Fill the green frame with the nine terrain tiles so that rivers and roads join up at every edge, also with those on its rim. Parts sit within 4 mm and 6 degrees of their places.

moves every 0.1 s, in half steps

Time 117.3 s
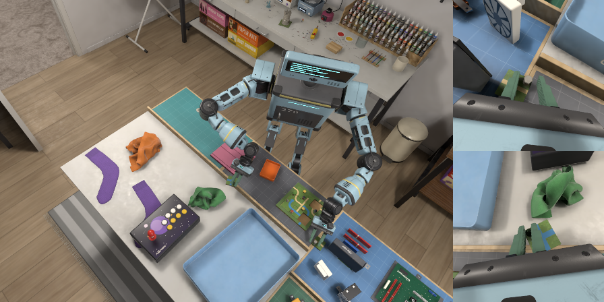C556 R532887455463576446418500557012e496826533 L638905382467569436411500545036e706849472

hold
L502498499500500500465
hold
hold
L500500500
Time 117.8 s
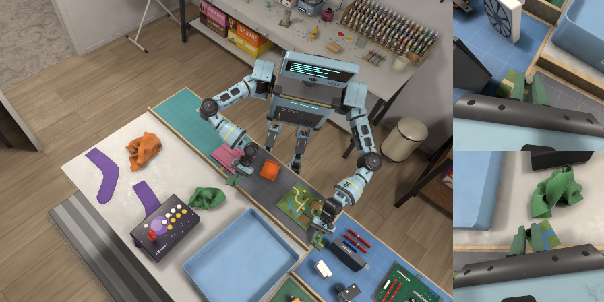C556 R532887455463576446418500557012e496826533 L638906382467569436411500545015e706849472

hold
hold
L500484500
L500466500
L500444500
L499434508500502500500
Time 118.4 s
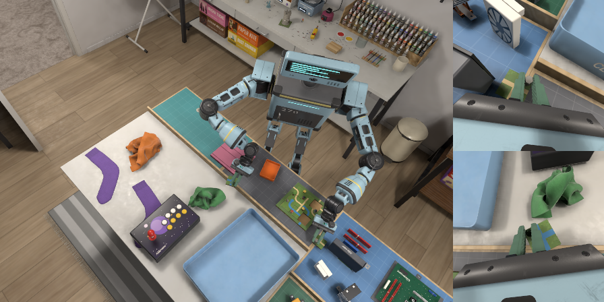C556 R532887455463576446418500557012e496826533 L638899382467569436411500545015e708846471

L490440541500516500500e543468501
L482460582500530500500e560474511
L478476604501536502500
L476484608501538502500
L476494608502538499500
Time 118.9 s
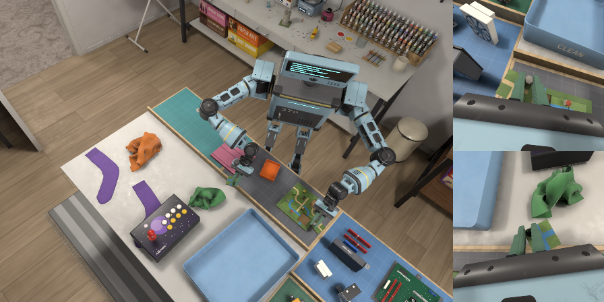C556 R532887455463576446418500557012e496826533 L634888399455569443422500563015e722840475

L476498608502538499500
L476500608501538502500e536488516
L479500608501538502500
L479498608500538500500
L479496608500538500500
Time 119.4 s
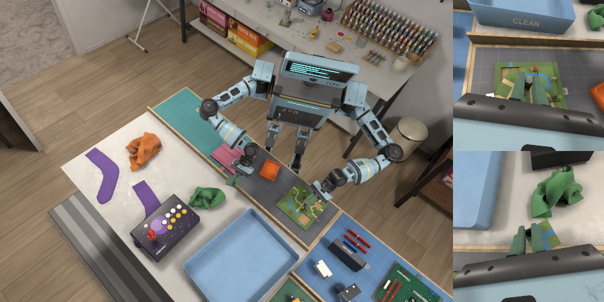C556 R532887455463576446418500557012e496827533 L628888427438569462448500585015e732838479

L479494608502538499500
L480492600503536500500e513488505
L488494563501522502500e506488501
L496498522500508500500e503494500
L498500501500502500500
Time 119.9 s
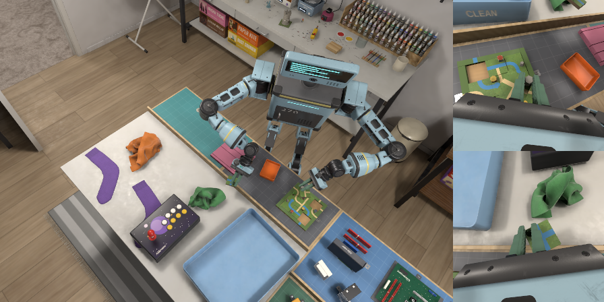C556 R532887455463576446418500557012e496826533 L624886450431569480473500596015e735836481

hold
L500500500
hold
B500502500
B501505499
B502509499
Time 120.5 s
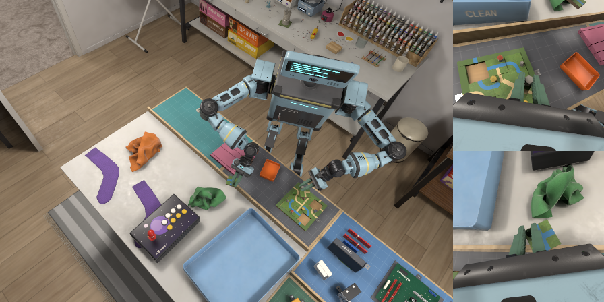C556 R533887455463576446418500557012e496826532 L624886450431569481473500596015e735836480

B502513499
B503517498
B503521498
B504524498
B505527497
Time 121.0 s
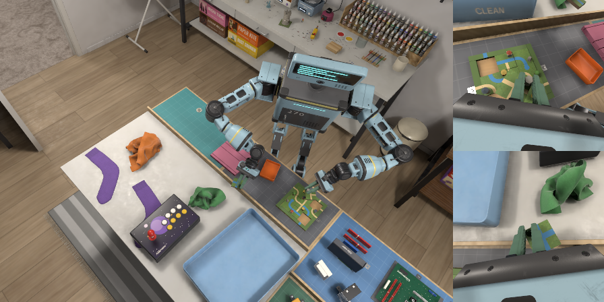C556 R541887452463576446418500557012e505826529 L632886446430569481473500596015e744836476

B505530497
B505532497
B506534497
B506536496
B507537496
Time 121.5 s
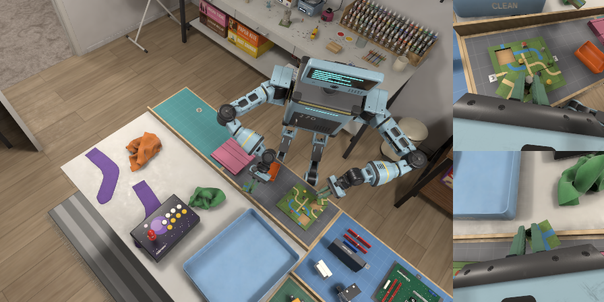C556 R556887446462576447419500558012e521826523 L647886438430569482475500597015e759836467

R502500499 B507538496
B507539496
B506539496
B506539497
B507538497
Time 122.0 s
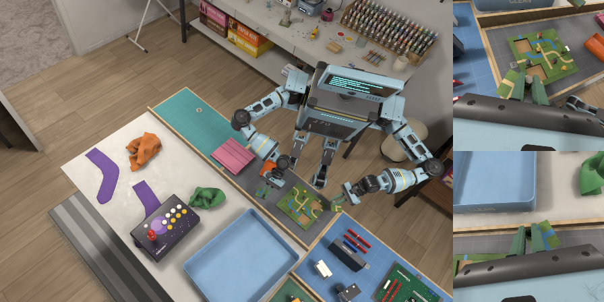C556 R574887438461576447419500559012e539827516 L664886429430569483476500597015e776836456

B507537496
B506535496
B505533497
B505531497
B505529497
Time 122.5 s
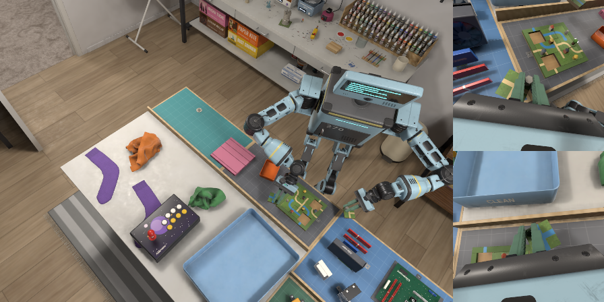C556 R589887431460576448420500560012e556827509 L680886421430569484477500597015e792836447

B505526497
B504523498
B503520498
B503516499
B502512499
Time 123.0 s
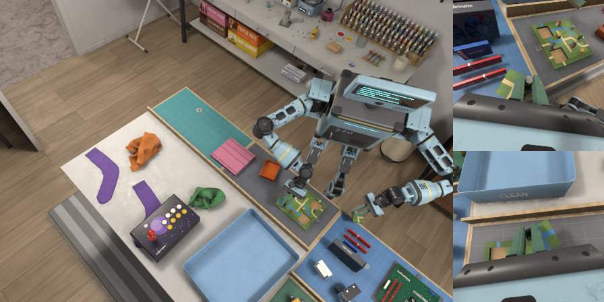C556 R598887426460576448421500561012e566827505 L689886416429569484478500598015e802836440

B501508499
B501504499
hold
hold
hold
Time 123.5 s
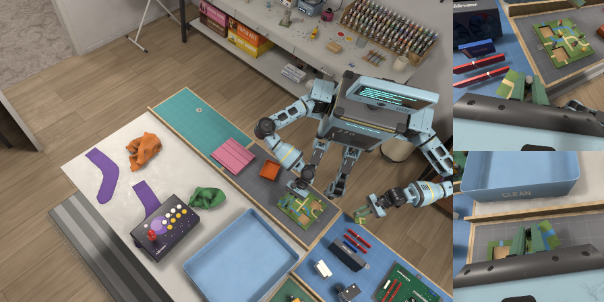C556 R600887425460576448421500561012e568827504 L691886414429569485478500598015e804836439

hold
hold
R492486471 L470500519500514497500
R482470444 L439498539504528495500
R477464430 L425498546504532492500
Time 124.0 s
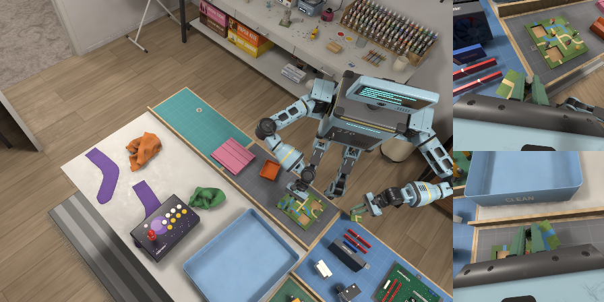C556 R599885421460576448421500561012e569825502 L687886417429570490485500599015e798837436

R479466436 L425500546504532492500
R489478461 L426500548503534493500e418498468
L429500548503534493500e416496472
L429500545503532493500e413500478
L429504545503532493500e410504483
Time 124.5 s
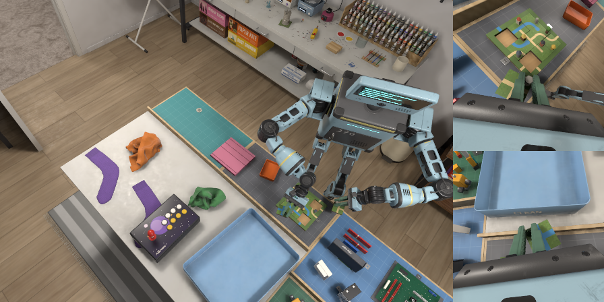C556 R596879410460576448421500561012e572824498 L667886430435575513516496599015e776837428

L429510545501532492500
L431518544501532492500
L437520540501530494500
L448522534501524494500
L470514519500512497500
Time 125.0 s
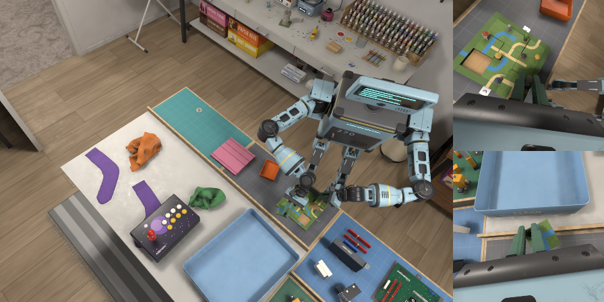C556 R596879410460576448421500561012e571824498 L647891442448579533545492589015e752840427

L489504505499504498500
hold
hold
hold
hold
L502500499
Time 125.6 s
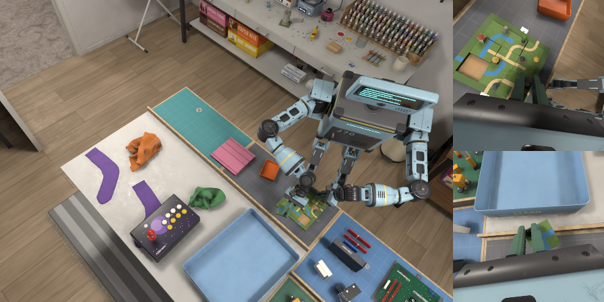C556 R596879410460576448421500561012e571824498 L646891442449579534546492588015e750840428

hold
hold
hold
R490500473e511492485 L498504501
R482500444 L497510502
R479498429 L500530500501500502500
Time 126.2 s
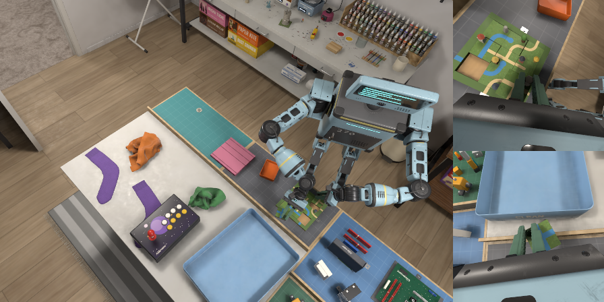C556 R595879407460576448421500561012e574823495 L646892443449579534546492588015e750840428

R480502438 L504550499
R488500462498500501500 L503550500
L500538503
R500498500 L494522502
L492508499
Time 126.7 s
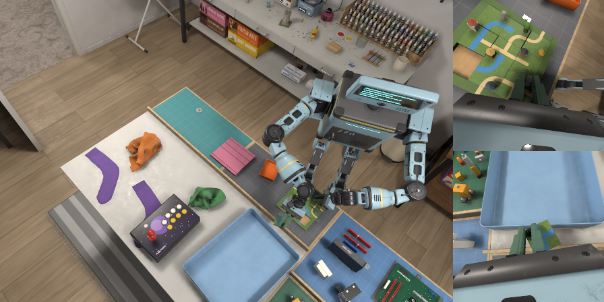C556 R591880396460575448421500561012e578824491 L646903443449579534546492588015e749846430

L493502497500500503500
L497502500500500507500
L500506500499500516500
L500508500501500522500
L502510499500500520500
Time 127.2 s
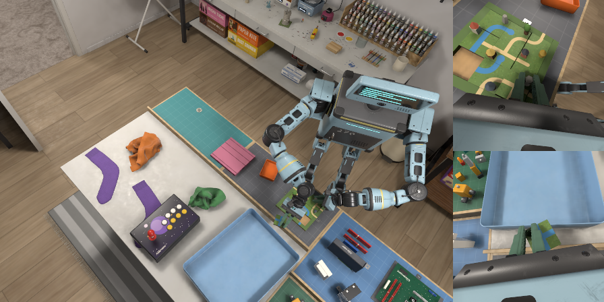C556 R591879396460575448421500561012e578824491 L646904442441573534547497588015e753850431

L502508499499498516500
L500504500
L500502500500500503500
hold
hold
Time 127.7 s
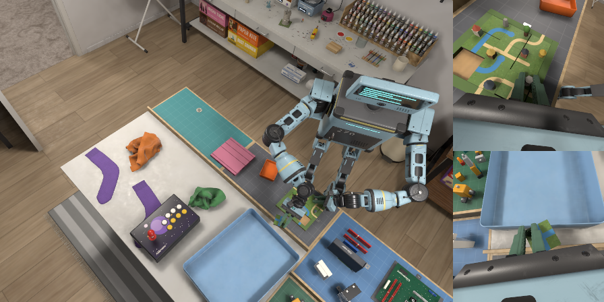C556 R591879396460575448421500561012e577824491 L646905442436569533547500589015e756853432

L500500500500500500512
hold
hold
hold
L500496500
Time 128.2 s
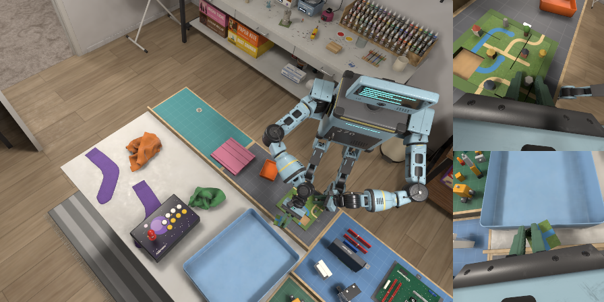C556 R591879396460575448421500561012e577824491 L646905442436569533546500589027e756853432

L503466498
L512438489500498500500
L529446457500488500503
R507502503500502500500 L545474429502476499505
R538512512496512498500 L552488414502470499500e559476493
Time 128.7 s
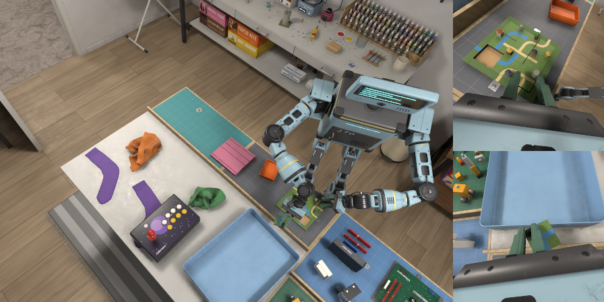C556 R592880397459575448422500563012e578824491 L653895432433569526535500593032e764847430

R574522521490522497500 L552486411500468500500e555476495
R590528529488526496500 L552486411499468498500
R592528533488526496500e542526465 L552486411500470497500
R591528531488528496500e549526462 L552486411500470497500
R590528529489526498500 L552486411500468500503
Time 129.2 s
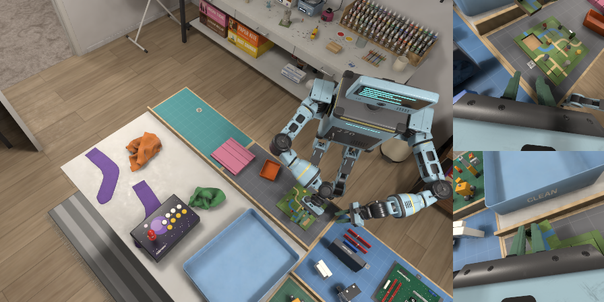C556 R616887404449571451439510579012e587830482 L667891408429570505507500600032e777841429

R580524526489524498500 L553488413500468500500
R564518521492520499500e548516471 L555486412499470498500
R536510513496512501500e530502481 L554486410500470497500
Re510496493 L550486418500470497500
L532492448500480500500
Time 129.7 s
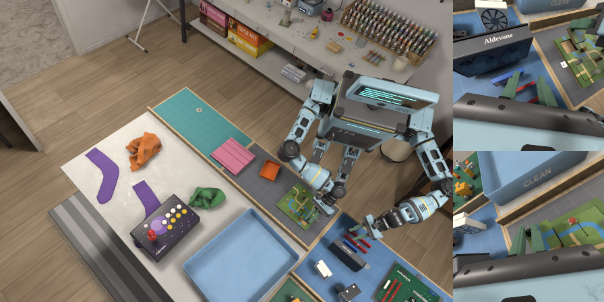C556 R627890408443569454449515585012e597834476 L682887386431571486479499598035e785837430

hold
hold
hold
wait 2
L498500501
hold
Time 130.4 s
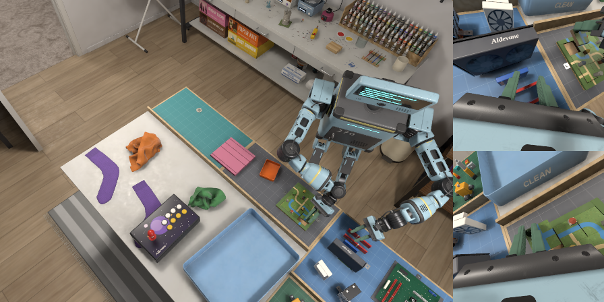C556 R627890408444569454449514585012e597834476 L682887385431571485479499598035e786837431

hold
hold
R498504511499500498500e492490503
R496512522e490484503
R496530515e498498501
R498548501
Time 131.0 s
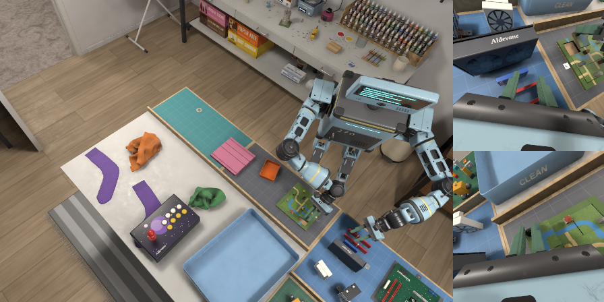C556 R627893411444569454449515585012e596833476 L682887385431571485479499598035e786837431

R501550494
R500542497
R502522506
R502508513502500499500
R500502510504500499500
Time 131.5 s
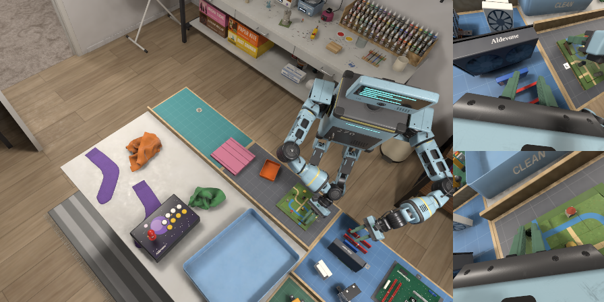C556 R627902412444569454449515585012e598838477 L682887385431571485479499598035e786837431

R500504503507500500500
R499510498514500500500
R500516497520500500500
R500516497520500500500
R500514497516500501500
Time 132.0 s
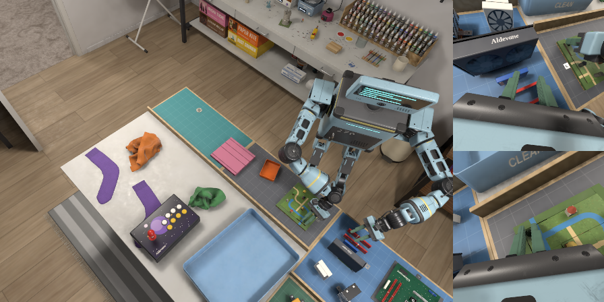C556 R627904412444574463449505586012e600838475 L682887385431571485479499598035e786837431

hold
hold
hold
R500502500500500500515
hold
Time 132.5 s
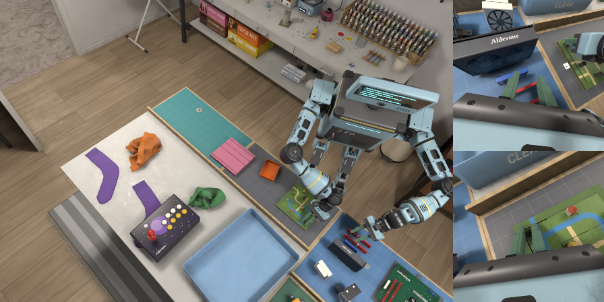C556 R627906411444576467449500586021e602838475 L682887385431571485479499598035e786837431

hold
hold
R501480502
R505448504
R515424507500500500528e488456494
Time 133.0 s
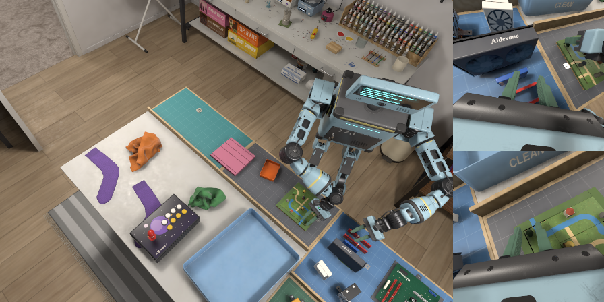C556 R627901412444576467449500586027e601836475 L682887385431571485479499598035e786837431

R525418514e494454492
R531416520500500500536e500458493
R533416518e505446489
R533420518e514422485
R533418518e520400486
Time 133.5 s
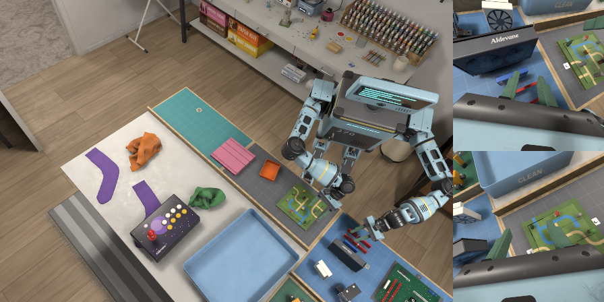C556 R634881416444576466449501586070e601821472 L682887385431571485479499598035e786837431

R525434514e517416493 L500498500
R513472508502502499500e510460497
hold
hold
hold
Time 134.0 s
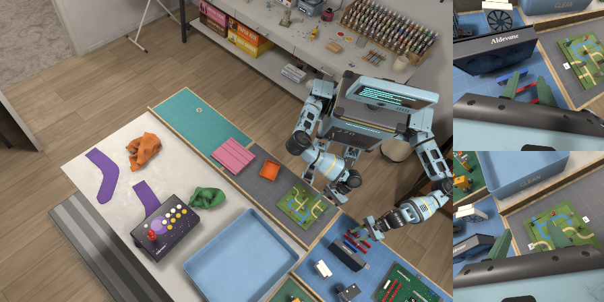C556 R638870418444576467449500586070e604810471 L682887385431571485479499598035e786837431

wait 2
R500500500
hold
R502498499
hold
R500500500
hold
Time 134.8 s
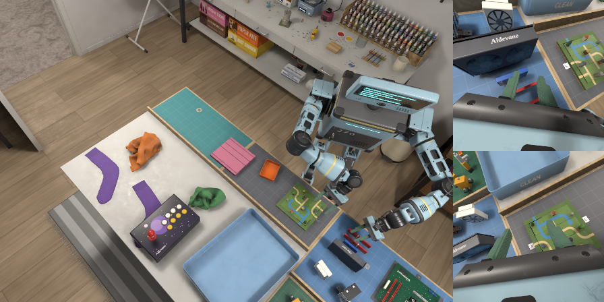C556 R639870418444576467450500586070e604810471 L682887385431571485479499598035e786837431

hold
hold
hold
hold
hold
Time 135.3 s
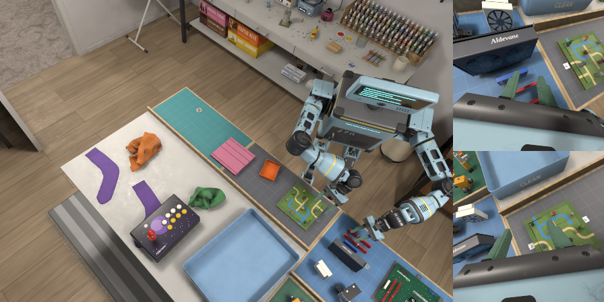C556 R639870418444576467450500586070e604810471 L682887385431571485479499598035e786837431

done
